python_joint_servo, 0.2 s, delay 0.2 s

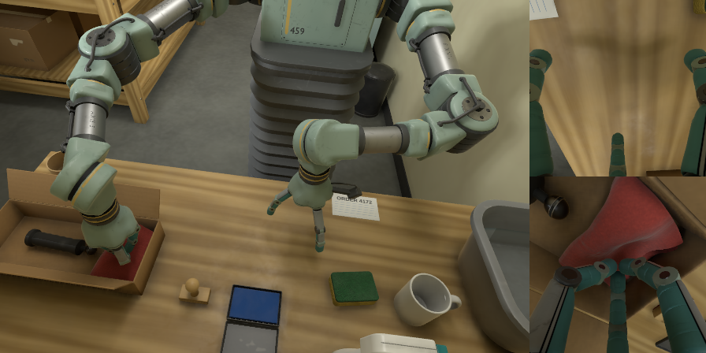R joints 77 36 -89 55 -125 94 76, 618 -355 59, 0 -4 -100, -10 99 -4, 4, tips 0 -10 147, 9 5 147, -8 5 146. L joints 74 15 -88 93 -143 111 66, 480 29 79, 1 5 -100, 91 41 3, 142, tips 0 82 146, 71 -41 147, -71 -41 147. Torso joints 466. Camera 890 -54 676, -66 -3 -75, -12 99 6
right.servo_j([1.337, 0.626, -1.553, 0.954, -2.186, 1.638, 1.320])
right.gripper.move(0.004)
right.move_thumb(0.000, -0.010, 0.147)
right.move_index(0.009, 0.005, 0.147)
right.move_middle(-0.008, 0.005, 0.146)
left.servo_j([1.287, 0.268, -1.533, 1.630, -2.500, 1.946, 1.154])
left.gripper.move(0.142)
left.move_thumb(0.000, 0.082, 0.146)
left.move_index(0.071, -0.041, 0.147)
left.move_middle(-0.071, -0.041, 0.147)
torso.move(0.466)

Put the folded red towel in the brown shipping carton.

right.servo_j([1.299, 0.598, -1.548, 0.908, -2.187, 1.594, 1.307])
right.move_thumb(0.000, -0.010, 0.146)
right.move_index(0.008, 0.005, 0.147)
right.move_middle(-0.009, 0.005, 0.147)
left.move_index(0.071, -0.041, 0.146)
left.move_middle(-0.071, -0.041, 0.146)
